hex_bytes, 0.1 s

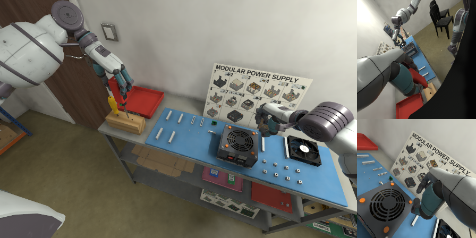R 343 513 410, -9 99 13, -2 -13 99, 7, tips 24 38 133, 26 78 135, 9 54 93. L -244 380 498, 0 100 0, -94 0 34, 36, tips 21 -28 153, 30 -85 154, 6 -85 155. Base. Head 14 48. Camera 1517, 0 75 66, 100 0 0

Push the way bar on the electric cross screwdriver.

8107FB7E279486B763F038008008008008008008008008008807717C78137F281BD2B800800800800800800800800800800800800800800
